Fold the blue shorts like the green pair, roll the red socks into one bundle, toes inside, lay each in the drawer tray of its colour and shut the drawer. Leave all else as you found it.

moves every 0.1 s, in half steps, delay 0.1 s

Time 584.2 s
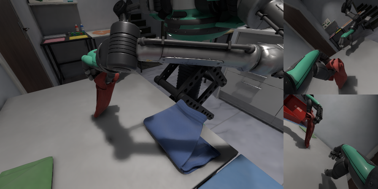C535 R459568398462582457446442439041t514519624i521574625m504574625r487575622l473577610e467507508 L467547343473589537552546427008t516464624i521441626m503442626r487449621l472447609e572522301

L484504522506498504500
L484508522506498504500
L485514520505498503500e489510504
L485518520505500503500e489510504
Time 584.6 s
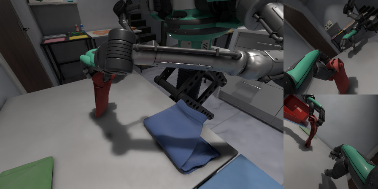C535 R459568398462582457446442439041t514519624i521574625m504574625r487575622l473577610e467507508 L464548347471587540551549430008t516464624i521441626m503442626r487449621l472447609e571524302

L485520518506498504500
L485522520506498504500
L485520518504498505500
L485520518504500505500
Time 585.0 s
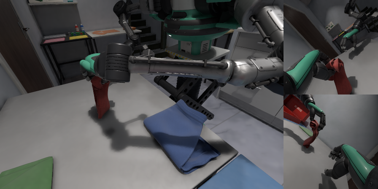C535 R459568398462582457446442439041t514519624i521574625m504574625r487575622l473577610e467507508 L460553351468585543550553432008t516464624i521441626m503442626r487449621l472447609e568527303

L485520518
L487520517503498503500
L487518517503498503500
L486520515505498503500
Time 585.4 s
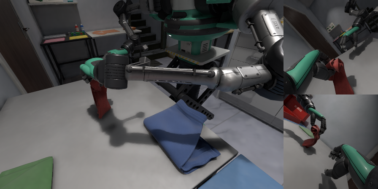C535 R458568398462582457446442439041t514519624i521574625m504574625r487575622l473577610e467507508 L457557355466583545549556434008t516464624i521441626m503442626r487449621l472447609e566531306

L486520515505498503500
L486522515503500503500
L486520515503500503500
L486522515503498503500
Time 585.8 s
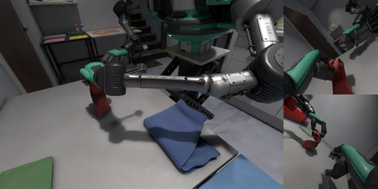C535 R459568398462582457446442439041t514519624i521574625m504574625r487575622l473577610e467507508 L454561357465581546549558435008t516464624i521441626m503442626r487449621l472447609e564534307

L486522515505498503500
L486522515503498503500
L486520515503500503500
L486522515503498503500
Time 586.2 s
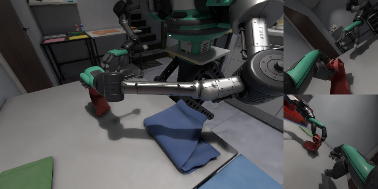C535 R459568398462582457446442439041t514519624i521574625m504574625r487575622l473577610e467507508 L451565361463579548548561437008t516464624i521441626m503442626r487449621l472447609e561537310

L486522515505498503500
L485522513503498503500
L485522513503500503500e486510515
L487522513503500503500
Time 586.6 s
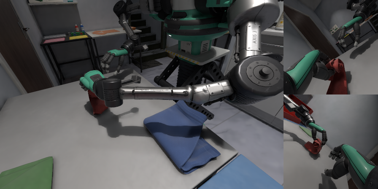C535 R459568398462582457446442439041t514519624i521574625m504574625r487575622l473577610e467507508 L448570363461577550548564439008t516464624i521441626m503442626r487449621l472447609e559541314

L485522513503498503500
L486522515503498503500
L486520515
L486520515
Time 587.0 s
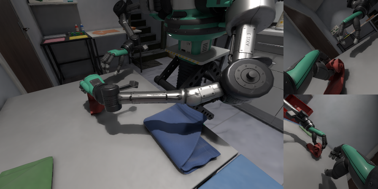C535 R459568398462582457446443439041t514519624i521574625m504574625r487575622l473577610e467507508 L445574366459575552547566441008t516464624i521441626m503442626r487449621l472447609e556544317

L486522515
L485520518
L486516515
L487514513
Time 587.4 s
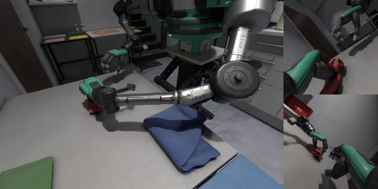C535 R459568398462582457446442439041t514519624i521574625m504574625r487575622l473577610e467507508 L442579370459575552546566441008t516464624i521441626m503442626r487449621l472447609e553546321

L490510509
L494508506
hold
hold
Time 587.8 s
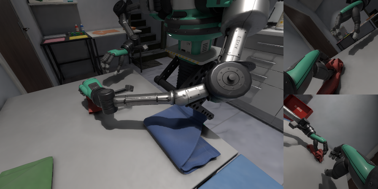C535 R459568398462582457446442439041t514519624i521574625m504574625r487575622l473577610e467507508 L440581371459575552546566441007t516464624i521441626m503442626r487449621l472447609e551547323

L501500502503500501500
hold
hold
hold
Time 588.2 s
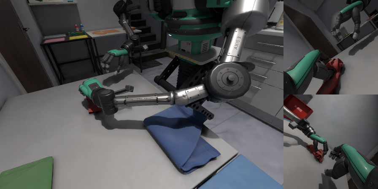C535 R459568398462582457446442439041t514519624i521574625m504574625r487575622l473577610e467507508 L440581371458574552546567442007t516464624i521441626m503442626r487449621l472447609e551548324

L508498506497500497500t500494498i500505498m501501499r500498501l500498501
L514498512492500494500t499505500i500495500m500492500r500491501l498488502
L514494510486500490500t499518501i500485500m500485500r500479501l499479501
L507494502483500487500t499522501i500484500m500481500r500476500l500477499
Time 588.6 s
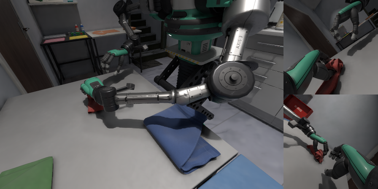C535 R458568398462582457446442439041t514519624i521574625m504574625r487575622l473577610e467507508 L442581373461577550548563439014t515466624i521438626m504437626r487443622l471439611e552547322

L503492497482500485500t500521500i500484499r501484499l501486499e488460468
L504496494482500485500t500519499i500491499m500492499r501490499l501491499e484458470
L504498494482500485500t500517499m500497500
L504498494483500487500t500515499i500499500m500499500r500497500
